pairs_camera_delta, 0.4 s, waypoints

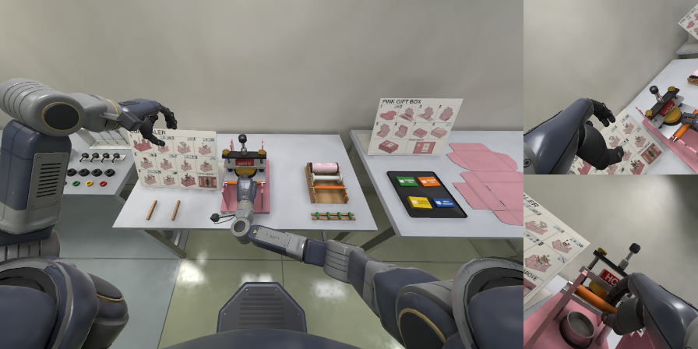R -75 37 754, 0 -18 98, 1 -98 -18, 12, tips 15 33 124, 24 60 125, 7 61 126, -10 43 56, -22 42 51. L -270 -116 492, 7 40 91, -26 89 -37, 44, tips 15 -17 124, 24 -76 125, 6 -76 125, -10 -40 66, -21 -40 59. Base. Head 0 52. Camera 1509, 0 -61 -79

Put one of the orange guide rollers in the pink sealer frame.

R: position x=+0 y=+7 z=+8 grip=-12 thumb thumb_x=+3 thumb_y=+23 thumb_z=-8 index index_x=-2 index_y=-11 index_z=-4 middle middle_x=-1 middle_y=-11 middle_z=-5 ring ring_x=+0 ring_y=+0 ring_z=+0 little little_x=+1 little_y=-1 little_z=+1 | L: position x=+0 y=+0 z=+0 thumb thumb_x=+0 thumb_y=+0 thumb_z=+0 index index_x=+0 index_y=+0 index_z=+0 middle middle_x=+0 middle_y=+0 middle_z=+0 ring ring_x=+0 ring_y=+0 ring_z=+0 little little_x=+0 little_y=+0 little_z=+0 | base forward=+0 left=+0 turn_left=+0.0 | head pan=-0.2 tilt=-0.1
